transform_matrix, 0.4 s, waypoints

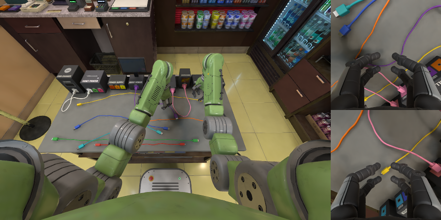R 586 -220 62, -2 2 -100, 80 60 0, 22, tips 18 -19 146, 18 19 146, -18 19 147, -18 -19 146. L 523 15 70, -1 1 -100, 79 62 0, 25, tips 18 21 147, 18 -20 146, -18 -20 146, -18 20 146. Base. Head 0 58. Camera 103 -1 673, 53 0 -85, 0 -100 0
right matrix: -0.601 0.799 -0.016 0.586 0.799 0.601 0.016 -0.220 0.022 -0.003 -1.000 0.062; gripper: 0.022; thumb: 0.018 -0.019 0.146; index: 0.018 0.019 0.146; middle: -0.018 0.019 0.147; ring: -0.018 -0.019 0.146
left matrix: -0.618 0.786 -0.009 0.523 0.786 0.618 0.015 0.015 0.017 0.002 -1.000 0.070; gripper: 0.025; thumb: 0.018 0.021 0.147; index: 0.018 -0.020 0.146; middle: -0.018 -0.020 0.146; ring: -0.018 0.020 0.146
base: 0.000 0.000 0.000
head: 0.000 1.012

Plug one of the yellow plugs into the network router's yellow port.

right matrix: -0.197 0.980 -0.004 0.593 0.980 0.197 0.020 -0.218 0.021 0.000 -1.000 0.059; ring: -0.018 -0.019 0.147
left matrix: -0.214 0.977 -0.006 0.516 0.977 0.214 0.020 0.002 0.021 -0.002 -1.000 0.070; gripper: 0.026; ring: -0.018 0.021 0.146
head: -0.003 1.011
